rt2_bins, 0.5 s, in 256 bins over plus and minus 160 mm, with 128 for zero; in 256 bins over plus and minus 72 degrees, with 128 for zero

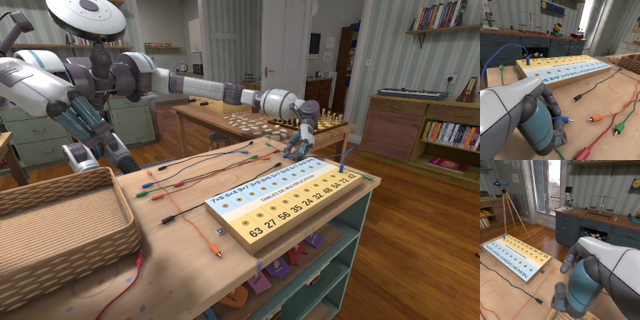R 762 -307 242, 0 48 -88, 100 -1 0, 11, tips 24 36 133, 26 81 135, 8 54 93. L 874 327 0, -41 -49 -77, -78 63 2, 0, tips 24 -43 133, 27 -73 135, 9 -54 92. Camera 1193 -467 372, -53 74 -41, 82 58 -2

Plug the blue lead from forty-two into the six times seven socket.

0 128 128 128 128 128 128 232 128 128 128 128 128 128 128 128 128 128 128 128 128 128 128 255 129 121 125 129 134 125 128 128 125
